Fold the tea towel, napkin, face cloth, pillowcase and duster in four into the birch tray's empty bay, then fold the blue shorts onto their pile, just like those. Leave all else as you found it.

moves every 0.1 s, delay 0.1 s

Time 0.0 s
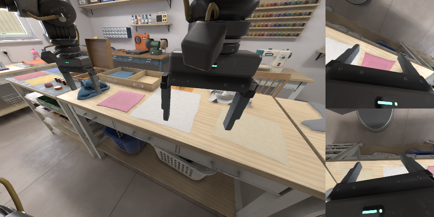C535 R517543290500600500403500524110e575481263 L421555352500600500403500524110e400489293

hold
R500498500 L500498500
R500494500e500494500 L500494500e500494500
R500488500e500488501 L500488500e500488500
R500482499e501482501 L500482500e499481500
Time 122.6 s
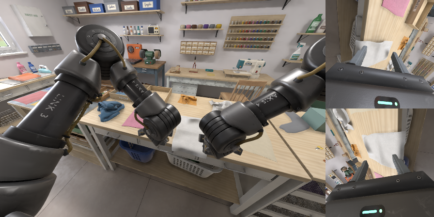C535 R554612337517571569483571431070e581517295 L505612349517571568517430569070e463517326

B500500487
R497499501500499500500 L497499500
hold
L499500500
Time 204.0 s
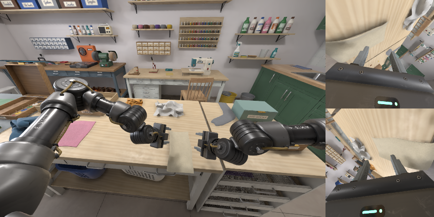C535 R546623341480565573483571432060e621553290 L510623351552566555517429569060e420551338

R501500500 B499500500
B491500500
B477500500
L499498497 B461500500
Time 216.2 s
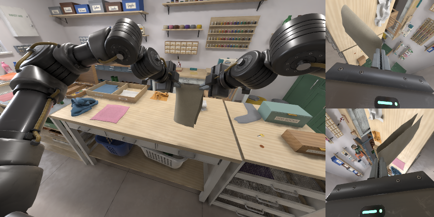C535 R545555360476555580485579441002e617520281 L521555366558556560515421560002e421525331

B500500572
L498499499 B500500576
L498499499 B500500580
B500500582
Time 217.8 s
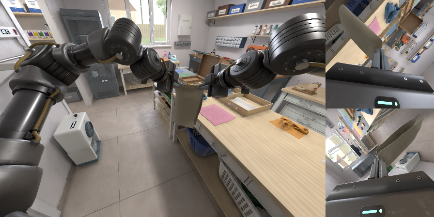C535 R544555361476556580485579440002e619520278 L520555366558556560515421560002e424525333

B500500559
B500500552
R502499499 L501500500 B500500547
B500500540
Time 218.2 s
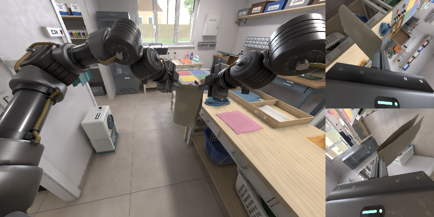C535 R544555360476555580485579440002e617520281 L520555366558556560515421560002e421525331

L501500500 B500500533
L501500499 B500500525
R502500499 B500500517
R503500499 L502500499 B500500509
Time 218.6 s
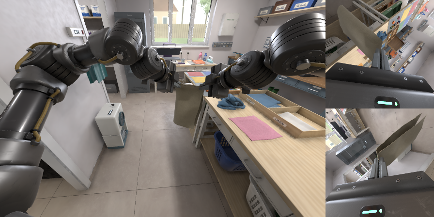C535 R545555360476555580485579440002e618520280 L521555366558556560514421560002e422525332

B501500503
B505500500
B511500500
B519500500
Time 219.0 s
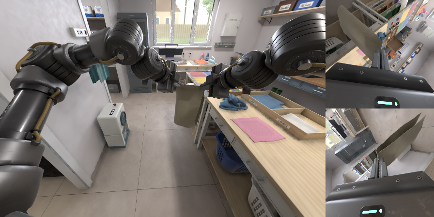C535 R545555360476555580485579441002e617520281 L521555366558556560515421559002e421525332

B525500500
B531500500
B537500500
L500499500 B543500500
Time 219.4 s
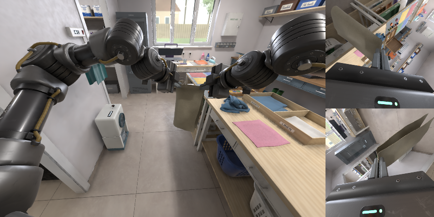C535 R545555360476555580485579441002e617520279 L521555366558556560515421560002e421525330

B548500500
B553500500
R500501502 B558500501
B562500501
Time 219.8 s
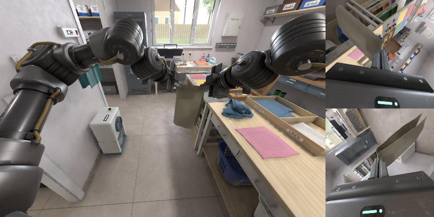C535 R545555360476555580485579441002e617520278 L521555366558556560514421560002e421525329

B565500501
B568500500
B571500500
B573500500
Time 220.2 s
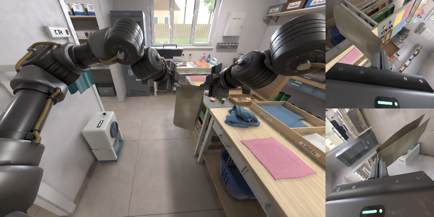C535 R545555360476555580485579441002e617520281 L521555366558556560515421560002e422525332

B575500501
B575500501
B576500501
B575500501
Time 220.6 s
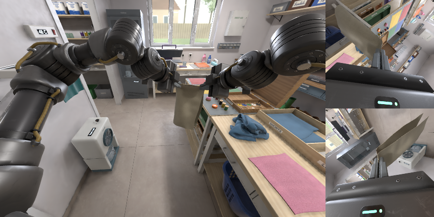C535 R545555360476555580485579440002e617520281 L521555366558556560515421560002e422525331

B574500501
B572500500
B571500500
B568500501
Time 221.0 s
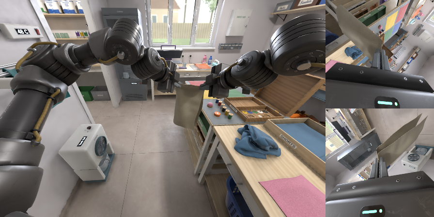C535 R545555360476555580485579440002e616520277 L521555366558556560515421560002e421525328

B564500501
B561500500
B557500500
B553500501
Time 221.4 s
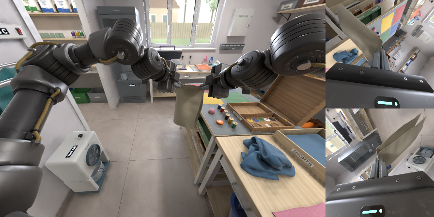C535 R545555360476556580485579440002e616520278 L521555366558556560515421560002e421525328

B547500501
B542500500
B536500500
B529500500
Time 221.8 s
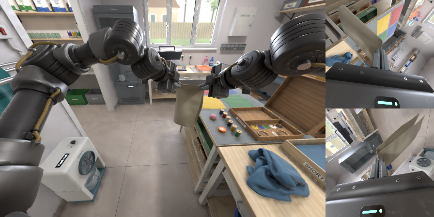C535 R545555360476556580485579440002e617520278 L521555366558556560515421560002e421525329

B523500500
B517500500
B510500500
hold
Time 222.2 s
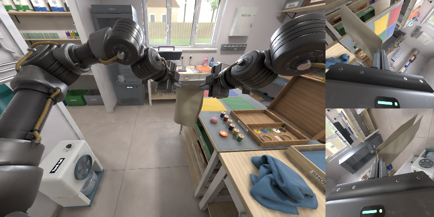C535 R545555360476556580485579440002e617520280 L521555366558556560515421560002e421525330

B500500495
B500500488
B500500479
R503501500 L502501501 B500500471
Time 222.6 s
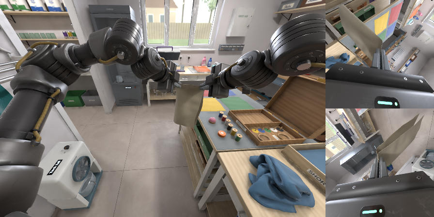C535 R545555360476555580485579441002e617520282 L521555366558556560514421560002e421525331

B500500462
L502500500500500500500 B500500455
B500500448
R501499498 B500500442
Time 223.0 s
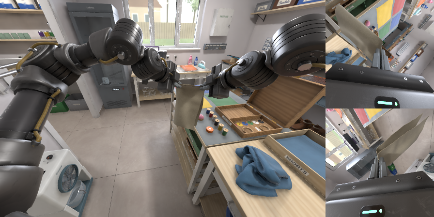C535 R545555360476555580485579440002e618520281 L521555366558556559515421560002e422525331

R501499499 L500499499 B500500436
B500500431
L501500499 B500500426
B500500421
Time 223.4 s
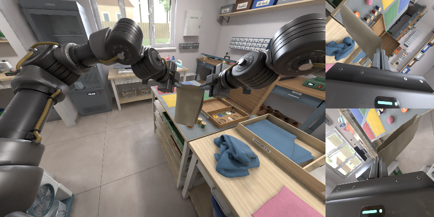C535 R545555360476556580485579440002e616520284 L521555366558556559514421560002e419525329

B500500419
R501499499 L500499499 B500500416
B500500414
R501500499 B500500414
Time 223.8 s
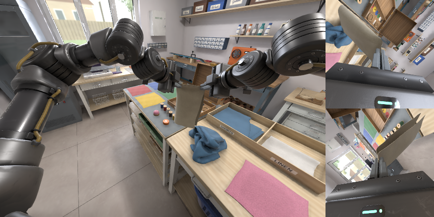C535 R546555360476556580485579440002e616520284 L522555366558556560514421560002e418525329

B500500414
B500500414
B500500416
B500500419
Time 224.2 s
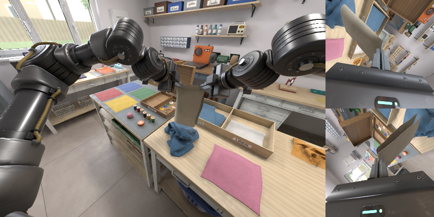C535 R546555360476555580485579440002e616520284 L522555366558556560514421560002e418525329

B500500422
B500500427
B500500431
B500500437
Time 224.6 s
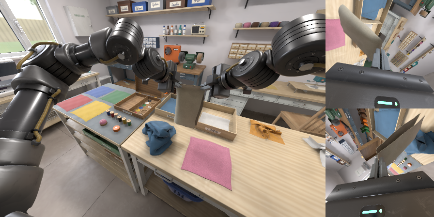C535 R546555360476555580485579440002e616520283 L522555366558556560514421560002e419525330

R499499500 B500500443
L498500500 B500500450
B500500457
B500500465
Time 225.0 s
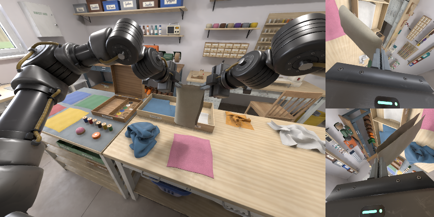C535 R545555360476555580485579440002e617520281 L521555366558556560514421560002e422525332

R498500500 B500500472
L498500500 B500500481
B500500489
L497499500
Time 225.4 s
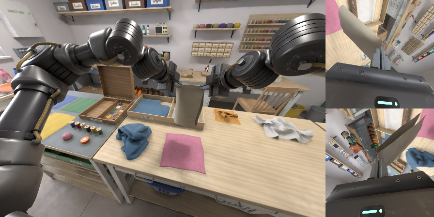C535 R545555360476555580485579441002e617520281 L521555366558556560514421560002e421525332

hold
R499500500
L500500500
hold
